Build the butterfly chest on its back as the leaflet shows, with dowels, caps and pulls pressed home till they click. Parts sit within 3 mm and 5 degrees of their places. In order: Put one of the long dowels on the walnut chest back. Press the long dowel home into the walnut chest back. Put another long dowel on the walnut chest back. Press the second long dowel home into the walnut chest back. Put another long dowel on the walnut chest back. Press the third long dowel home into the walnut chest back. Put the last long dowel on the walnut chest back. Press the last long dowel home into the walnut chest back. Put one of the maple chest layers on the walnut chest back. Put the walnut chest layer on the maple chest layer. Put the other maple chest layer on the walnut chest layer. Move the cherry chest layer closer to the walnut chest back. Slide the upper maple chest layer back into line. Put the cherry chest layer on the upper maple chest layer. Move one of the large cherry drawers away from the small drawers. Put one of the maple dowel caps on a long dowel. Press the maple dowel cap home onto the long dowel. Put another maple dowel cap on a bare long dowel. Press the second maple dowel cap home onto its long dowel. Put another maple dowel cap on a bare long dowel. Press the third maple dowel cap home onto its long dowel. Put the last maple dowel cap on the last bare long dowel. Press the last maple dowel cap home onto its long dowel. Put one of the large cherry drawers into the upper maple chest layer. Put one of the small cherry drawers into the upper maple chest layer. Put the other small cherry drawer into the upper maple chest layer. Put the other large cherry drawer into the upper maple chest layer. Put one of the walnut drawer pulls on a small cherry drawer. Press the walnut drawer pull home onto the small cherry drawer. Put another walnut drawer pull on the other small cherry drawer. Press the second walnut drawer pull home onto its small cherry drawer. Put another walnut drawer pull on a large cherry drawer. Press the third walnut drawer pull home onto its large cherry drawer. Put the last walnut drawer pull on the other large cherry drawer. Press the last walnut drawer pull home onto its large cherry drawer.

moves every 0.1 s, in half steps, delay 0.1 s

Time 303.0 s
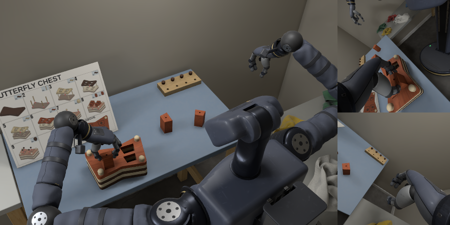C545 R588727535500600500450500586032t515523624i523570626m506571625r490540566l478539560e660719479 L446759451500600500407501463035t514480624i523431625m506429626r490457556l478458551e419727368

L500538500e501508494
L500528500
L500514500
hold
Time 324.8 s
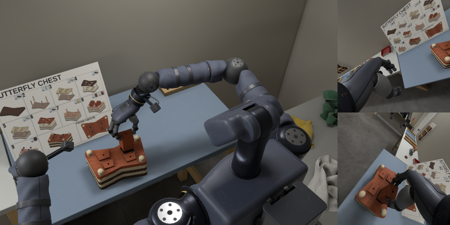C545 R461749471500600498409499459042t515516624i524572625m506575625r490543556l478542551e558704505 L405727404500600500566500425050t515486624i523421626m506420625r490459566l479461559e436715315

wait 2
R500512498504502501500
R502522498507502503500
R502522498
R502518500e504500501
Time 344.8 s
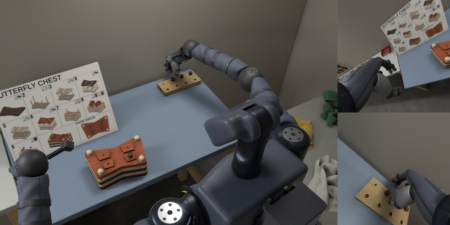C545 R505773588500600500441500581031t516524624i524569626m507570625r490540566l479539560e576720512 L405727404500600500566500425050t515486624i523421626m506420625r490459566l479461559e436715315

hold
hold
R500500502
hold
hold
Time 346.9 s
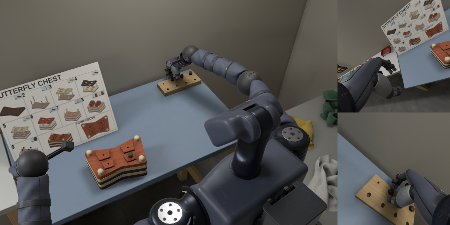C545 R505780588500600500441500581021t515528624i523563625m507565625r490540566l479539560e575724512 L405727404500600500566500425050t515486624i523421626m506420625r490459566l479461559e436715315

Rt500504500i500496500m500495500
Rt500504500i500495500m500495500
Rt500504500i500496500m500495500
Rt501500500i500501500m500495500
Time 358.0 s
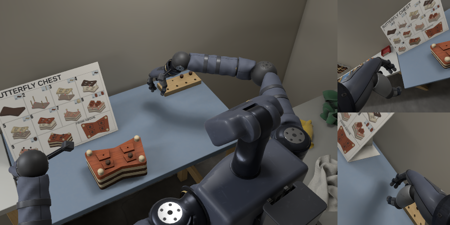C545 R492761548500600500422500563031t516524624i524569626m506570625r490540566l479539559e589715514 L405727404500600500566500425050t515486624i523421626m506420625r490459566l479461559e436715315

R551510597500516500500e516502499
R553508597500516500500e508506501
R553510597500516500500e504512499
R553512597502514500500e492512501
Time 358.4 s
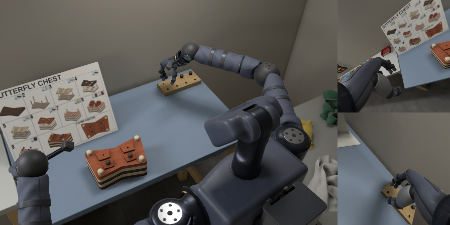C545 R503763569500600499430501572031t516524624i524569626m506570625r490540566l479539559e590716514 L405727404500600500566500425050t515486624i523421626m506420625r490459566l479461559e436715315

R550516595502514500500e484508499
R547520589502514500500
R544524582502514500500
R533532562500512500500
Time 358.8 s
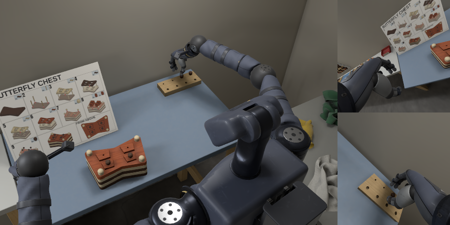C545 R513768588500600500438500579031t516524624i524569626m506570625r490540566l479539559e585719514 L405727404500600500566500425050t515486624i523421626m506420625r490459566l479461559e436715315

R521536541500508500500
R511524520502504500500
hold
hold
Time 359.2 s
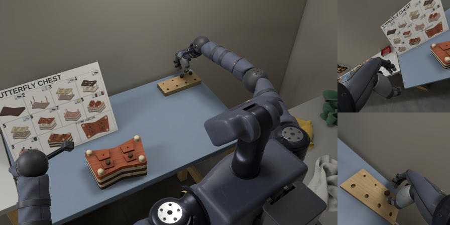C545 R516773594500600500441500581031t516524624i524569626m506570625r490540566l479539559e581722513 L405727404500600500566500425050t515486624i523421626m506420625r490459566l479461559e436715315

hold
hold
hold
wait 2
R500518500500502500500
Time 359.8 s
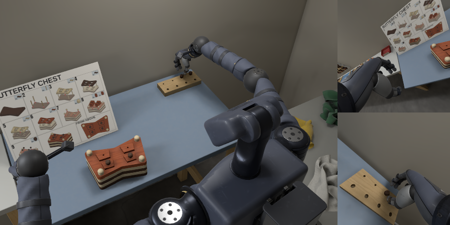C545 R516773594500600500441500581031t516524624i524569626m506570625r490540566l479539559e581722513 L405727404500600500566500425050t515486624i523421626m506420625r490459566l479461559e436715315

R500536500
R500540500
R498528500
R500516498
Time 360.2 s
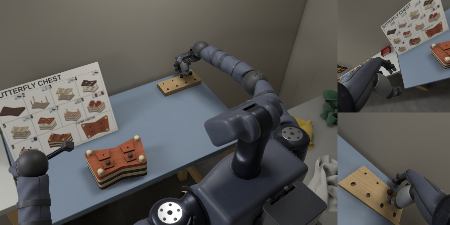C545 R516780594500600500442500581031t516524624i524569626m506570625r490540566l479539559e581725513 L405727404500600500566500425050t515486624i523421626m506420625r490459566l479460559e436715315

hold
hold
hold
hold
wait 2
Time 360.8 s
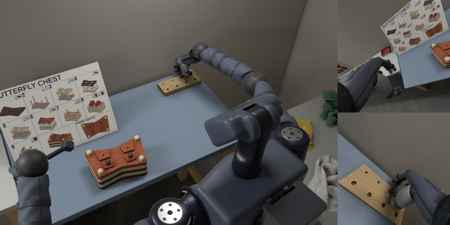C545 R516780594500600500442500581031t516524624i524569626m506570625r490540566l479539559e581726513 L405727404500600500566500425050t515486624i523421626m506420625r490459566l479461559e436715315

Rt499505500i500493500m500495500
hold
Rt500505500i500493499m500495500
Rt500504500i500493499m500495500
Rt500504500i500494500m500495500
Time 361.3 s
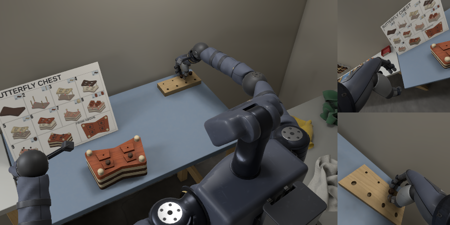C545 R516780594500600500442500581018t515530624i524561625m506564625r490540566l479539559e581726513 L405727404500600500566500425050t515486624i523421626m506420625r490459566l479461559e436715315

Rt500504500m500495500
Rt500502500i499500500m500494500
R500500500t500499500m500495500
Rt500502499i500497499m500499499
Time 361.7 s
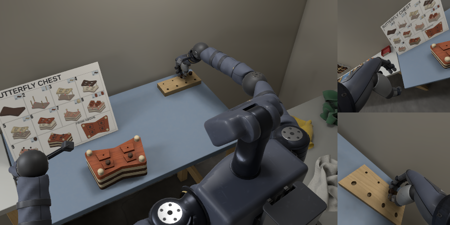C545 R516780594500600500442500581013t515531625i523559626m506558626r490540566l479539559e581726513 L405727404500600500566500425050t515486624i523421626m506420625r490459566l479461559e436715315

Rt501508498i500494498m500498498
R500500500t501512497i499493498m500497498r500500497l500500498
Rl501500497
hold
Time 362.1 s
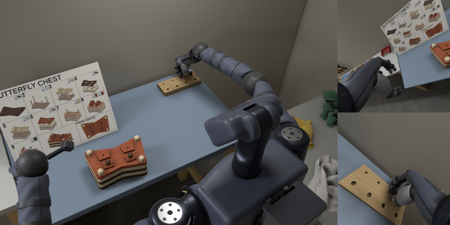C545 R516780594500600500442500581011t515532624i524558626m507558625r491540563l479539557e581726513 L405727404500600500566500425050t515486624i523421626m506420625r490459566l479461559e436715315

Rr500500497l501501497
hold
hold
R500488500m499496498r499500497l500500498
R500474498
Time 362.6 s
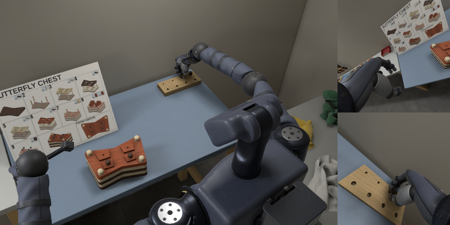C545 R516780594500600500442500581011t515532624i524558626m507558625r491540561l480540554e581725513 L405727404500600500566500425050t515486624i523421626m506420625r490459566l479461559e436715315

R494462487
R489460469r500501498l500501498
R479460445e540470508
R467466420e545470503
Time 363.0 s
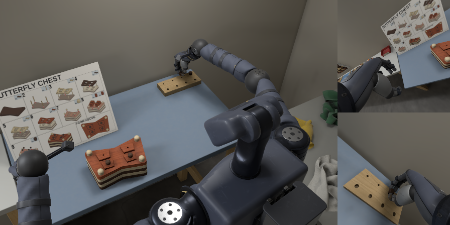C545 R514772590500600500442500581010t515532624i524558626m506558625r490541558l479540552e587720514 L405727404500600500566500425050t515486624i523421626m506420625r490459566l479461559e436715315

R460472405t501511497i499493498r500501499l500501499e535474502
R457476402498500500500t502513496i499492497m500495498e522478500
R455482400r500501499e510484500
R455484400r500502499e502484500 Le498502500
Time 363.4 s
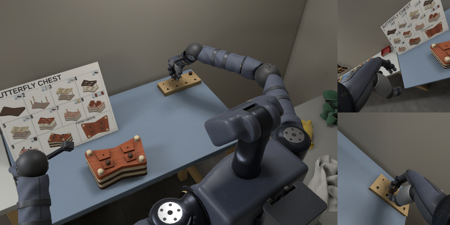C545 R505766570500600500442500581010t514533624i524558626m506557625r490542556l478541551e592716514 L405727404500600500566500425050t515486624i523421626m506420625r490459566l479461559e436715315

R457486400e494484499
R457486400e486484498
R455482400
R457484400498500500500
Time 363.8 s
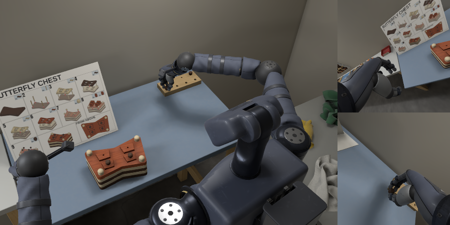C545 R496763548500600500442500581009t515533624i525558626m506557625r490543556l478541551e590712514 L405728404500600500566500425050t515486624i523421626m506420625r490459566l479461559e436716316

R457486400
R457486400e459484495
R455484402e450480492
R455484402e450480490
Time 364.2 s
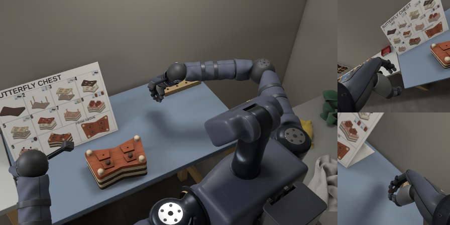C545 R487760526499600500442500582009t515533624i525558626m506557625r490543556l478541551e581709513 L405727404500600500566500425050t515486624i523421626m506420625r490459566l479461559e436716316

R457484400498498500500
R457484400
R457484402i497491497m500497499
R457486402
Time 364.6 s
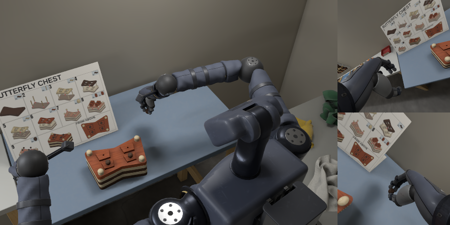C545 R477757505499600499441500581009t515533624i525558626m506557625r490543556l478541551e568706509 L405727404500600500566500425050t515486624i523421626m506420625r490459566l479461559e436716316

R455488400e426482468
R455490400e427480463
R460494405
R463502413498500500500
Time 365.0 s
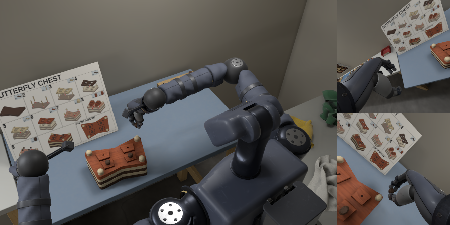C545 R467754484499600499441500581009t515533624i524558626m506557625r490543556l478541551e552703502 L405727404500600500566500425050t515486624i523421626m506420625r490459566l479461559e436716316

R471516434
R481526457
R493518481
R499506494
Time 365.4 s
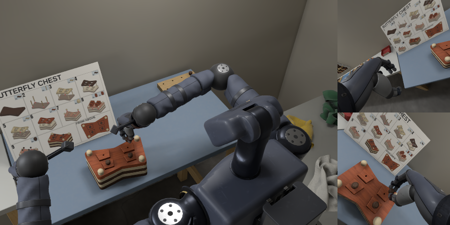C545 R462758471500600499441501581009t515533624i524558626m506557625r490543556l478541551e544705497 L405728404500600500566500425050t515486624i523421626m506420625r490459566l479461559e436716316

hold
hold
hold
hold
hold
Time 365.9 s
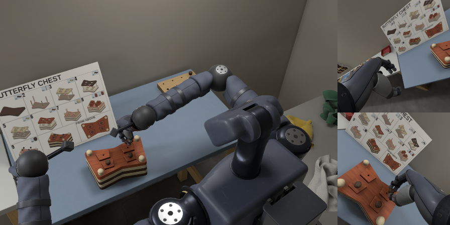C545 R462758471499600498441501581009t515533624i524558626m506557625r490543556l478541551e544705497 L405727404500600500566500425050t515486624i523421626m506420625r490459566l479461559e436716316

hold
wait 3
R502512500503500504500
R504524499505500505500
R504524499505500503500
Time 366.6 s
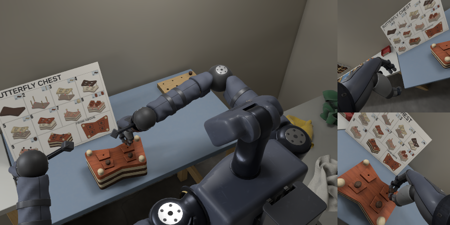C545 R462760471497600500441498581009t515533624i524558626m506557625r490543556l478541551e544707497 L405727404500600500566500425050t515486624i523421626m506420625r490459566l479461559e436716316

R502516500
R500514500
R500512500
hold
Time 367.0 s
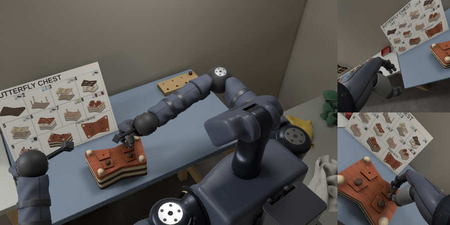C545 R462764471497600501441497581009t515533624i524558626m506557625r490543556l478541551e544708497 L405727404500600500566500425050t515486624i523421626m506420625r490459566l479461559e436716316

hold
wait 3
R500502500t500506498i499495498m500498499
Rt501500500i500499500m500499500
Rt500499500i500502500m500502500
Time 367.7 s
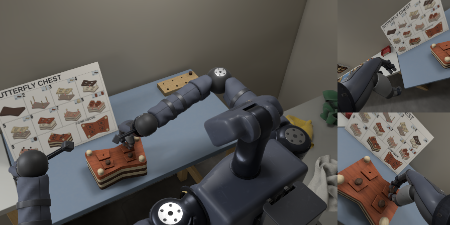C545 R462764471497600501441497581010t514533624i524559626m506557625r490543556l478541551e544709497 L405727404500600500566500425050t515486624i523421626m506420625r490459566l479461559e436716316

R500496500t500498500i500503500m500503500e500490498
R500484500499500496500t500497500i500504500m500505500
R499472504499500494500t500492500i500509500m500509500r500499502l500499501
R490476514t500494500m500508500r500496504l500498505
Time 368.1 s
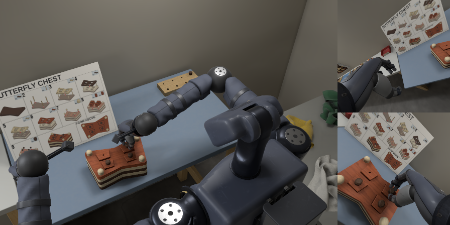C545 R462762471499600501441499581017t515530624i524563626m506561625r490543556l478541551e544706497 L405727404500600500566500425050t515486624i523421626m506420625r490459566l479461559e436716316

R482488523498500498500r500499505
R482502523r500499503
R487512518i500500499r499501504l501500502
R493516509
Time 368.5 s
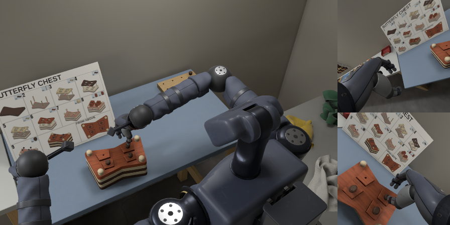C545 R459760475500600499441501581029t514525624i524569626m506568625r490541561l478539556e543707496 L405727404500600500566500425050t515486624i523421626m506420625r490459566l479461559e436716316

R500518502r500501503l500500502
R502526500r500500502l500500502
R500530502t501501500
R498532502t501500501r500499501l501500502
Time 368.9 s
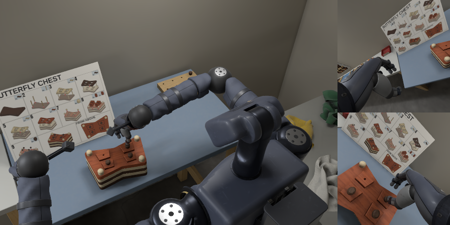C545 R459761475499600499441500581029t514525624i524569625m506568625r490541564l478539558e543708497 L405727403500600500566500425050t515486624i523421626m506420625r490459566l479461559e436716315

Rr500499501
hold
Rt502500502r500500501
R501532504r500500501
Rt503499502
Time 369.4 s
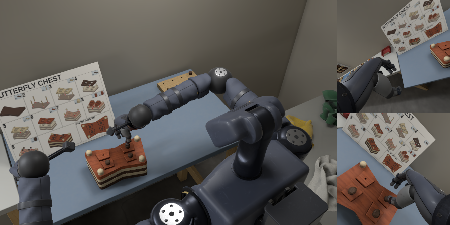C545 R459761475499600498441501581028t514526624i524569625m506568625r490541566l479539560e543708497 L405727403500600500566500425050t515486624i523421626m506420625r490459566l479461559e436716315

Rt503499501
hold
R499528504t503497501i500501501m501502501
R498506502504502499500
R501482504m500501500e502480498
R506466513e511470502
